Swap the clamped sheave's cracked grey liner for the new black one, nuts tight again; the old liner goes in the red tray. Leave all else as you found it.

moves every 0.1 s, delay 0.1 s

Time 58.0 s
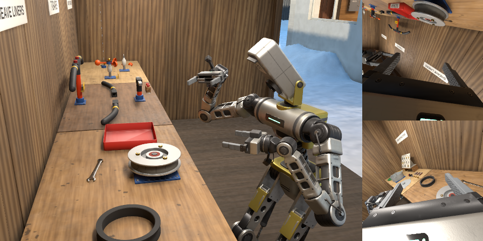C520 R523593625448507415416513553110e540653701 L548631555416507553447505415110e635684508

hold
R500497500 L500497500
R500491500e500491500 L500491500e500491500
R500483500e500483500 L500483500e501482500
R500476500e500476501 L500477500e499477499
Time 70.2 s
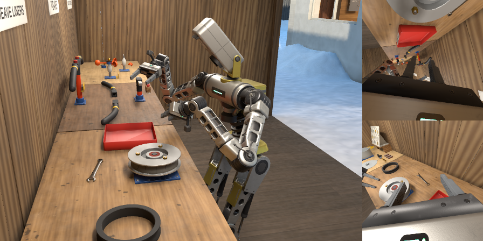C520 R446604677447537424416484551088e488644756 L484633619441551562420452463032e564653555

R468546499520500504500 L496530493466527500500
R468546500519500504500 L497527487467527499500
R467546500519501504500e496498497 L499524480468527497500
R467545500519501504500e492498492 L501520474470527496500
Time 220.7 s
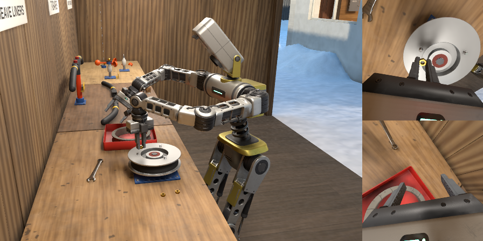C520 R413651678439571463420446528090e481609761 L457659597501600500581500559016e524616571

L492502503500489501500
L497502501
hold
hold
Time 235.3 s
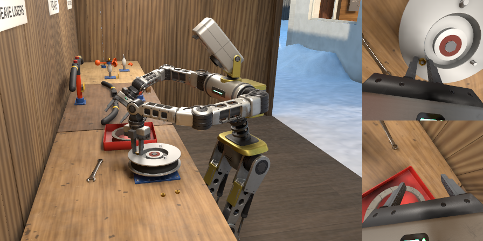C520 R413651678439571463420446528090e481609761 L454667598500600500592500460025e522617575

L500500500500450500500
L500500500500458500500
L500500500500475500500
hold
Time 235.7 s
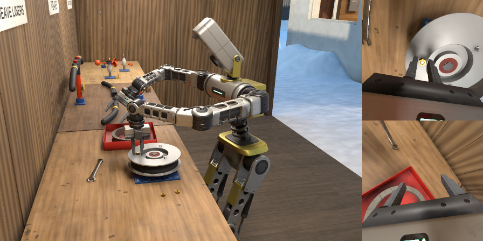C520 R413651678439571463420446528090e481609761 L454667598500600500595500532025e522617575

hold
L500500500500500499483
hold
hold
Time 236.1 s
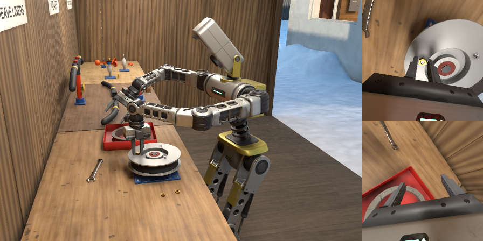C520 R413651678439571463420446528090e481609761 L454667598500600500592500539017e522617575

hold
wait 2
L500500501500518500500
L500500501500536500500
L501500501500547500500
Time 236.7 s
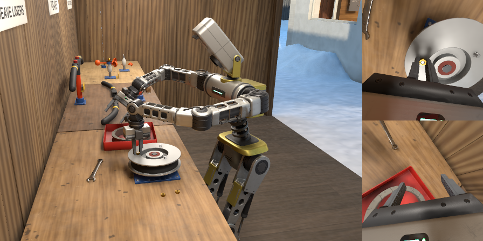C520 R413651678439571463420446528090e481609761 L454667598500600500596500529016e522617575

L501500501500553500500
L501500501501555500500
L501500501501556500500
L501500501500556500500
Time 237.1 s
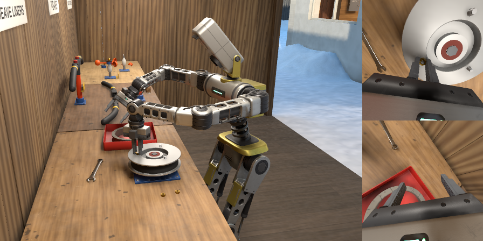C520 R413651678439571463420446528090e481609761 L454667598500600500590500456016e522616575

L501500501500556500500
L501500500500556500500
L501500500500556500500
L501500500500555500500
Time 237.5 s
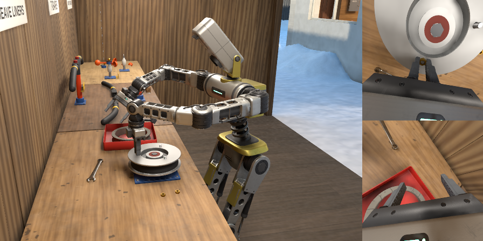C520 R413651678439571463420446528090e481609761 L454667598500600500527500404016e522615575

L501500500500555499500
L501500500500556499500
L501500500500556500500
L501500500500556500500
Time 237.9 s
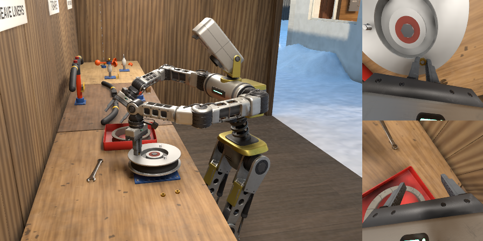C520 R413651678439571463420446528090e481609761 L454667598500600500446500416016e522615575

L501500500500555500500
L501500500500555500500
L501500500500556500500
L501500500500556500500
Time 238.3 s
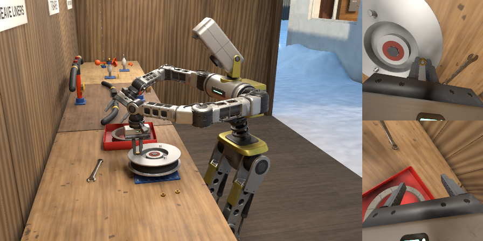C520 R413651678439571463420446528090e481609761 L454668598500600500401500483016e522614574

L501500500500555499500
L501500500500555499500
L500500500500556500500
L500500500500556500500
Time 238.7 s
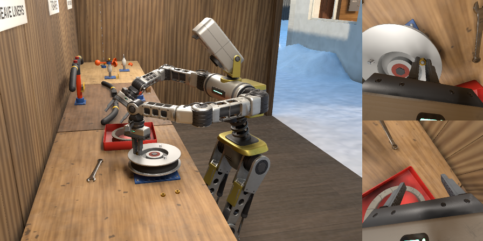C520 R413651678439571463420446528090e481609761 L454668598500600500421500562016e522614575

L500500500500555500500
L500500500500550500500
L500500500500542500510
L500500500500524500509
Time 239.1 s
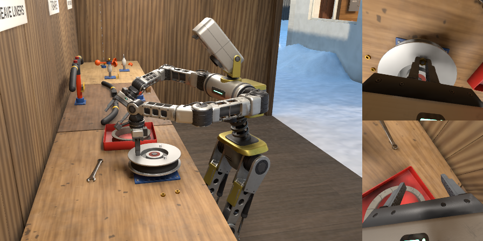C520 R413651678439571463420446528090e481609761 L454668598500600500490500599016e522613574

L500500500500508500500
hold
hold
hold
L500500500500483500500
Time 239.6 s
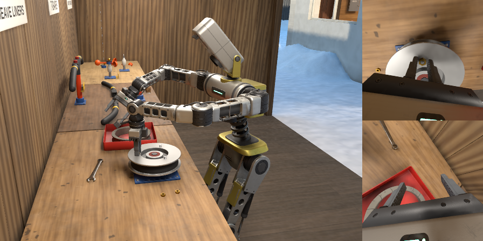C520 R413651678439571463420446528090e481609761 L454668598500600500512500599025e522613574

L500500500500464500500
L500500500500453500500
L500500500500447500500
L500500500500445500500e499505501
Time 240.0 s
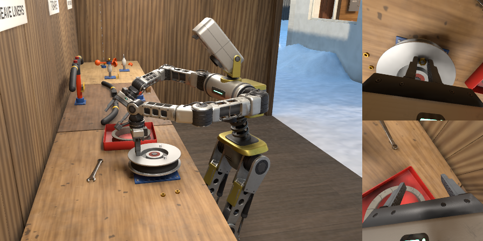C520 R413651678439571463420446528090e481609761 L454668598500600500468500595025e522613574

L500500500500445500500
L500500500500444500500
L500500500500444500500
L500500500500444500500
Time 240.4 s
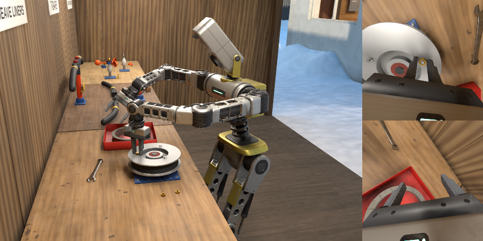C520 R413651678439571463420446528090e481609761 L454668598500600500408500540025e522615575

L500500500500444500500
L500500500500445500500
L500500500500445500500
L500500500500444500500
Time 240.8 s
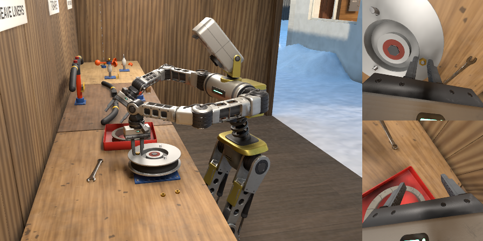C520 R413651678439571463420446528090e481609761 L454668598500600500409500458025e522615575

L500500500500444500500
L500500500500444500500
L500500500500445500500
L500501500500445500500
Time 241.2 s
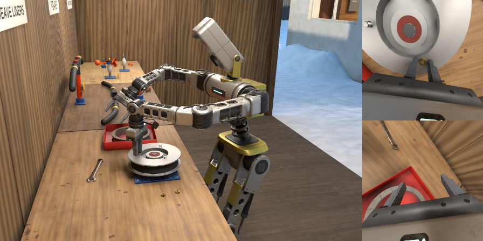C520 R413651678439571463420446528090e481609761 L454668598500600500470500404025e522616575

L500501500500444499500
L500500500500444499500
L500499500500444500500
L501500500499445500500
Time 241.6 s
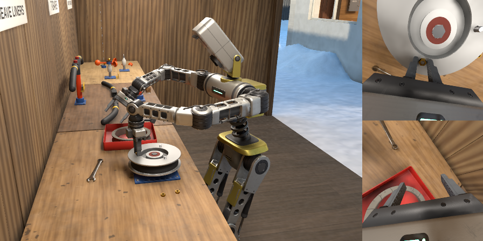C520 R413651678439571463420446528090e481609761 L454668598501600501551500414025e522616575

L501500500500445500500
L500500500500444500500
L500500499500445500500
L500500500500450500500
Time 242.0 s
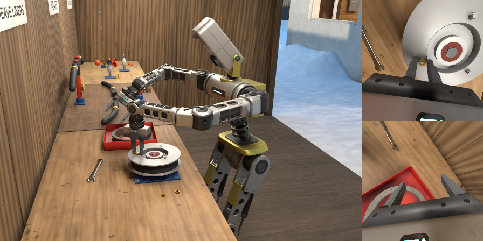C520 R413651678439571463420446528090e481609761 L454668598500600500598500480025e522617575

L500500500500458500500
L500500501500475499500
hold
L500500500500499500500
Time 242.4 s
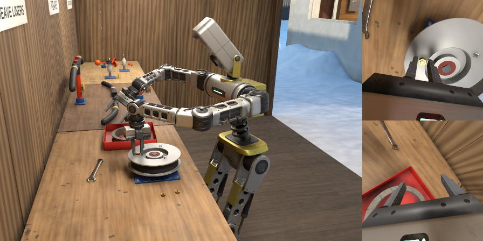C520 R413651678439571463420446528090e481609761 L454668598500600500592500539025e522618575

L500500500500500500483
hold
hold
hold
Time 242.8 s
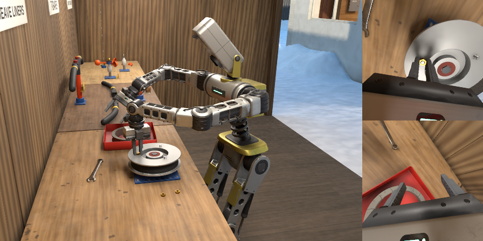C520 R413651678439571463420446528090e481609761 L454668598500600500592499540016e522618575

hold
hold
L501500500500518500500
L501500500500536500500
L501500500500546500500
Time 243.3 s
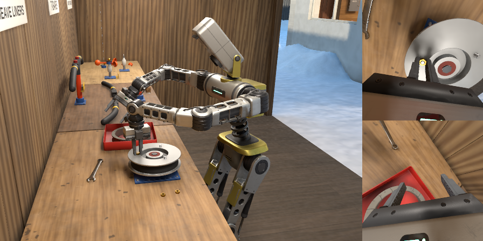C520 R413651678439571463420446528090e481609761 L454668598500600500595500530016e522617575

L501500500500550500500
L501500500500551500500
L501500500500551500500
L501500500500552500500
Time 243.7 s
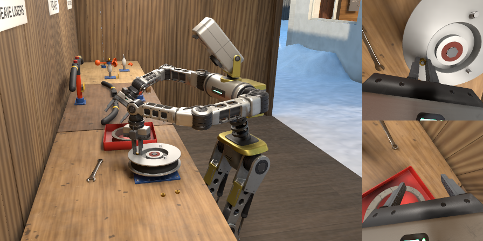C520 R413651678439571463420446528090e481609761 L454668598500600500592500461016e522617575

L501500500500552500500
L501500500500552500500
L501500500500552500500
L501500500500552500500
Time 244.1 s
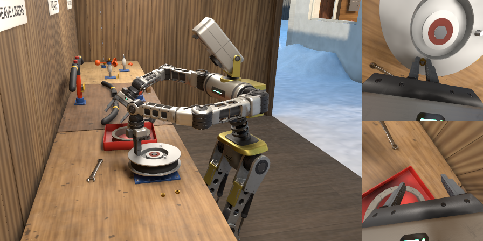C520 R413651678439571463420446528090e481609761 L454668598500600500539500408016e522616575

L501500500500552500500
L501500500500552500500
L501500500500552500500
L501500500500552500500
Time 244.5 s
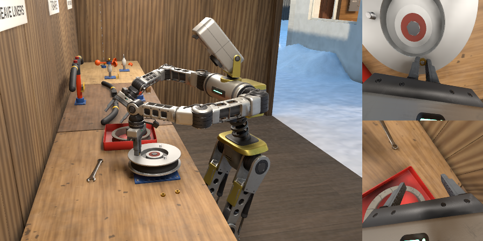C520 R413651678439571463420446528090e481609761 L454668598500600500464500407016e522615575

L501500500500551500500
L501500500500551500500
L501500500500552500500
L501500500500552500500
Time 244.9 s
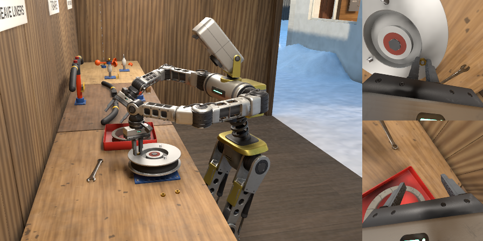C520 R413651678439571463420446528090e481609761 L454668598500600500409500458016e522614575

L501500500500552500500
L501500500500552500500
L501500500500552500500
L501500500500552500500
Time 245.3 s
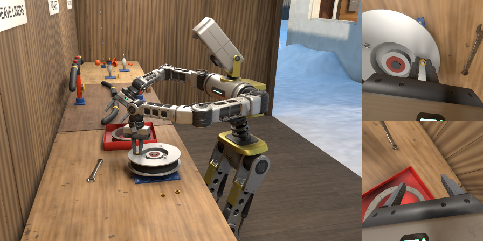C520 R413651678439571463420446528090e481609761 L454668598500600500406500533016e522614575

L501500500500552500500
L501500500500552500500
L501500500500551500500
L501500500500548500500
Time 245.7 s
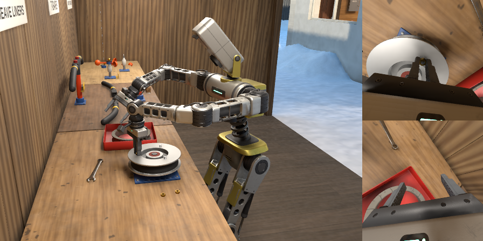C520 R413651678439571463420446528090e481609761 L454668598500600500455500589016e522613574

L501500500500542500510
L501500500500525500509
L500500500500509500500
hold
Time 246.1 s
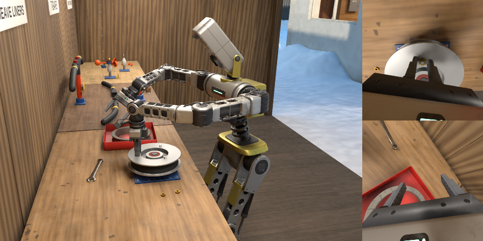C520 R413651678439571463420446528090e481609761 L454668598500600500511500599025e522613574

hold
hold
L500500500500482500500
L500500500500464500500
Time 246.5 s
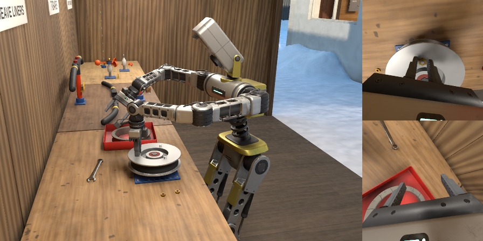C520 R413651678439571463420446528090e481609761 L454668598500600500509500600025e522613574

L500500500500455500500
L500500500500450500500e500504500
L500500500500448500500
L500500500500448500500
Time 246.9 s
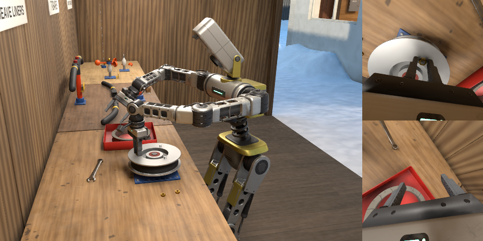C520 R413651678439571463420446528090e481609761 L454668598500600500442500582025e522614574

L500500500500447500500
L500500500500447500500
L500500500500447500500
L500500500500448500500
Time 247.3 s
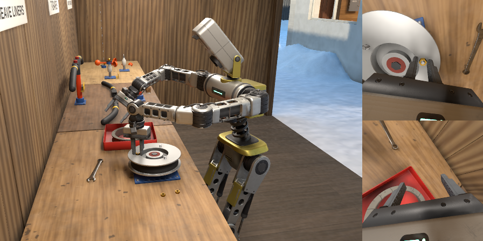C520 R413651678439571463420446528090e481609761 L454668598500600500401500516025e522614574

L500500500500448500500
L500500500500447500500
L500500500500447500500
L500500500500448500500
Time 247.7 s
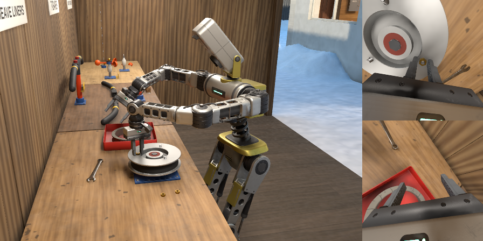C520 R413651678439571463420446528090e481609761 L454668598500600500419500441025e522615574

L500500500500448500500
L500500500500447500500
L500500500500447500500
L500500500500448500500
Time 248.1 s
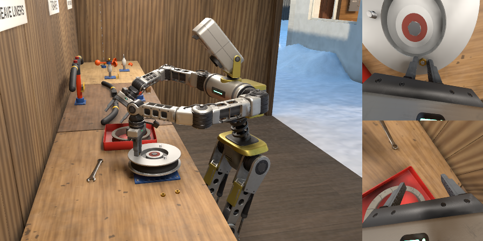C520 R413651678439571463420446528090e481609761 L454668598500600500485500401025e522615575

L500500500500448500500
L500500500500448500500
L500500500500452500500
L500500500500459499500e500505502
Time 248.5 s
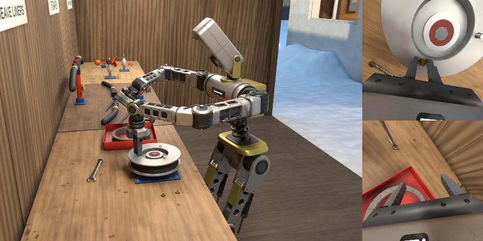C520 R413651678439571463420446528090e481609761 L454668598500600500558500419025e522616575

L500500500500475499500
L500501500500491500500
L500500500
L500500500500501500475
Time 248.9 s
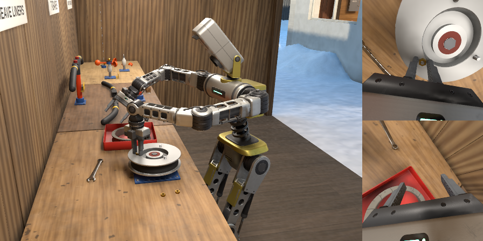C520 R413651678439571463420446528090e481609761 L454668598500600500580500440025e522617575

hold
hold
hold
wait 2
L500500500500517500500
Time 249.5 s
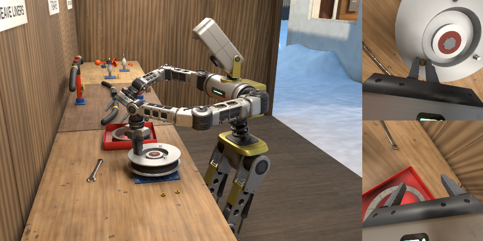C520 R413651678439571463420446528090e481609761 L454668599500600500580500440016e522617575

L500500500500535500500
L500500500500544500500
L500500500500548500500
L500500500500550500500
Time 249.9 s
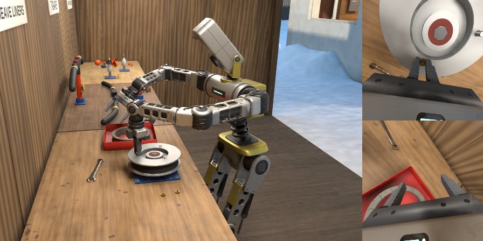C520 R413651678439571463420446528090e481609761 L454668598500600500539500408016e522617575

L500500500500550500500
L500500500500549500500
L500500500500549500500
L500500500501550500500
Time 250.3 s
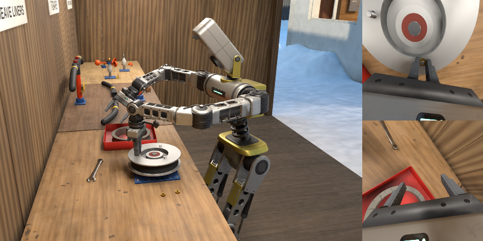C520 R413651678439571463420446528090e481609761 L454668598500600500467500406016e522616575

L500500500501550500500
L500500501501550500500
L500500501500550500500
L500500501500550500500
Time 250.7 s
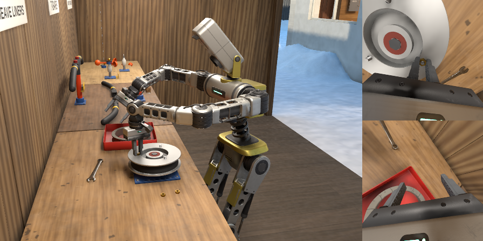C520 R413651678439571463420446528090e481609761 L454668598500600500411500454016e522615575

L500500501501549500500
L501500501501549500500
L501500501501550500500
L501500501500550500500
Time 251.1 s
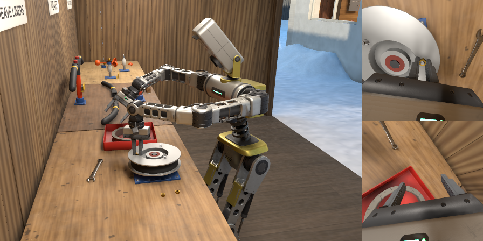C520 R413651678439571463420446528090e481609761 L454668598500600500404500526016e522615575

L501500501500549500500
L501500501500546500500
L501500501500543500500
L501500501500537499500
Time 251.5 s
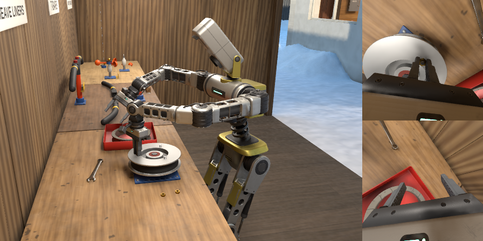C520 R413651678439571463420446528090e481609761 L454668598500600500444500583016e522614575

L501500501500530499500
L501500500500524500500
L501500500500520500500
L501500500500517499500
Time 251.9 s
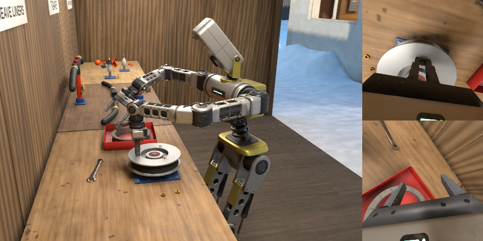C520 R413651678439571463420446528090e481609761 L454668598500600500483500599016e522614575

L501500500500514499500
L501500500500511500500
L501500500500509500500
L501500500500506500500
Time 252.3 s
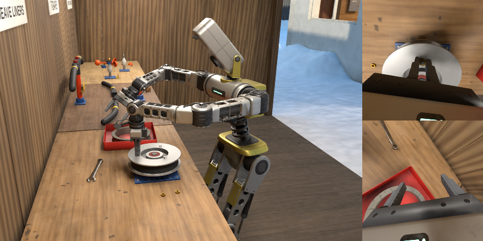C520 R413651678439571463420446528090e481609761 L454668598500600500500500600017e522614575

hold
hold
L500500500500501500515
hold
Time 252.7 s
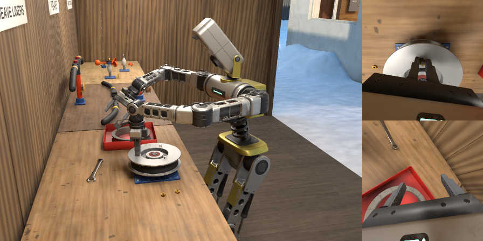C520 R413651678439571463420446528090e481609761 L454668598500600500503500600019e522614574

hold
L500500500
L500493500
L501481499500499500500
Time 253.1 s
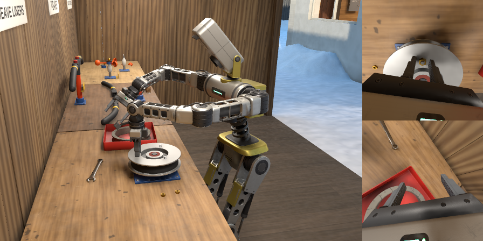C520 R413651678439571463420446528090e481609761 L454668598500600500504500600032e522614575

L506477494500488500500
L516483485500469500500
L523491478500455500500
L526497475501449499500
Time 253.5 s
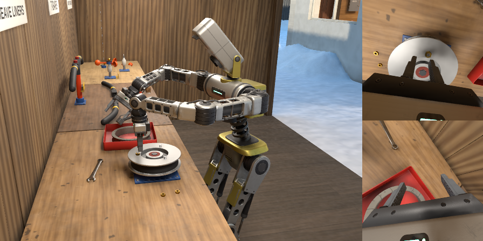C520 R413651678439571463420446528090e482609761 L459660594500600500473500596032e525610570

L526500476501448499500
L526501476500448500500
L526500475500448500500
L526500475500448499500
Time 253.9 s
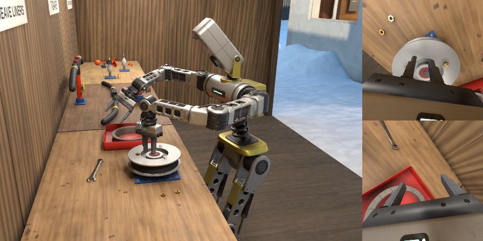C520 R413651678439571463420446528090e482609761 L470660583500600500413500550032e535611558

L526500476500448499500
L526500476500448499500
L526500475500448500500
L526500475500448500500
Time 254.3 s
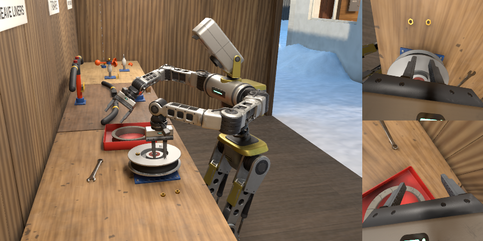C520 R413651678439571463420446528090e482609761 L481660572500600500403500474032e547611548

L525501476500448499500
L525502476500448499500
L525510476500450500500
L523522478500454500500
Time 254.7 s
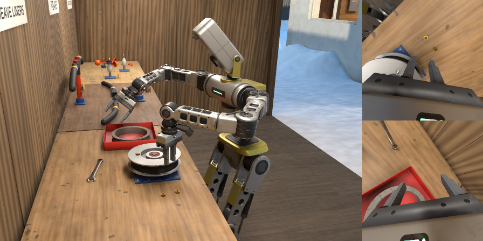C520 R413651678439571463420446528090e482609761 L492660561500600500450500413032e559612542

L517534484500466499500
L508542492500483499500
L502539498500495500500
L500528500
